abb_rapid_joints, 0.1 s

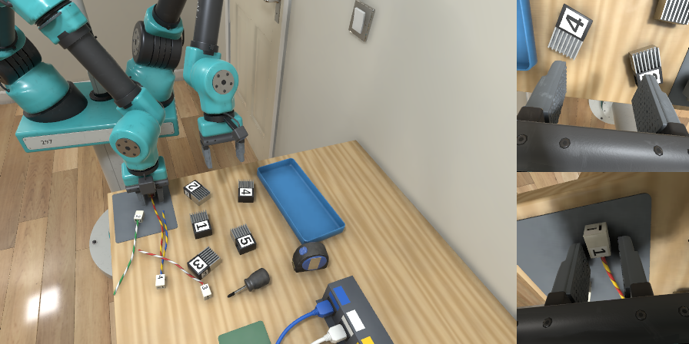R joints -42 56 109 -28 33 64, 492 152 19, 0 0 -100, -8 100 0, 32. L joints 11 17 140 -87 17 -105, 491 339 112, 30 3 -95, 9 -100 0, 68. Camera 1074 248 652, -68 21 -70, 25 97 5
T_ROB_R: MoveAbsJ [-42.4,55.8,108.5,-28.3,32.8,64.1], vmax, fine, tool0;
T_ROB_R: g_MoveTo 31.8;
T_ROB_L: MoveAbsJ [10.6,16.8,140.1,-87.3,17.2,-104.5], vmax, fine, tool0;
T_ROB_L: g_MoveTo 68.0;

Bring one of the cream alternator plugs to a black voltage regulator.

T_ROB_R: MoveAbsJ [-42.2,56.0,108.5,-28.6,32.5,64.3], vmax, fine, tool0;
T_ROB_L: MoveAbsJ [10.6,16.8,140.1,-87.3,17.2,-104.6], vmax, fine, tool0;
